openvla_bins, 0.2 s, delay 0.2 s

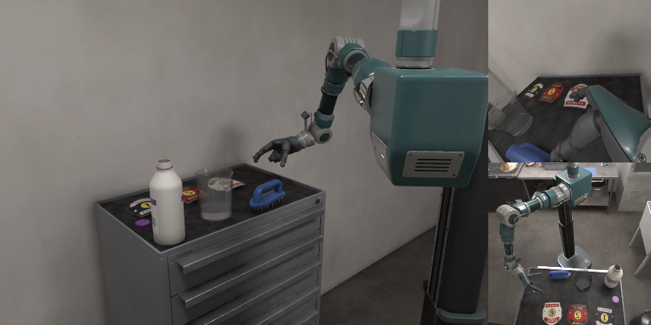R 90 -5 1477, -53 71 -46, -77 -19 61, 96, tips 15 -12 123, 23 106 124, 6 106 125, -10 40 66, -22 39 60. Camera 557, -1 -95 -30

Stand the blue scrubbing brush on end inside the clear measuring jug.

131 129 124 128 128 128 224 128 139 129 128 119 129 128 121 128 128 128 128 128 128 128
